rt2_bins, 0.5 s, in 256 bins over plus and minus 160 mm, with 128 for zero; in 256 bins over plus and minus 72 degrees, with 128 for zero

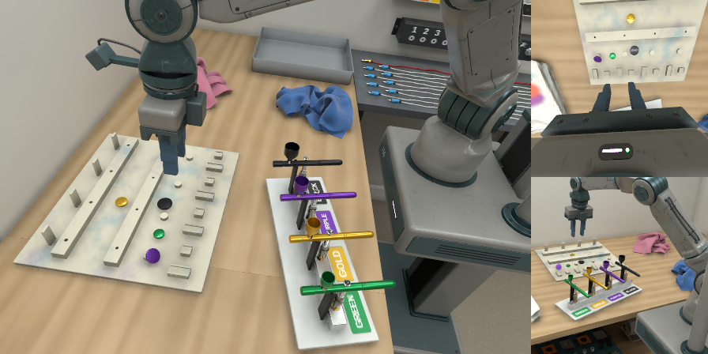R 597 282 988, 4 1 -100, 5 -100 0, 32. Base. Camera 441 654 1341, 3 -72 -70, -99 -13 9

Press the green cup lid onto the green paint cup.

0 151 143 61 127 131 125 182 128 128 128
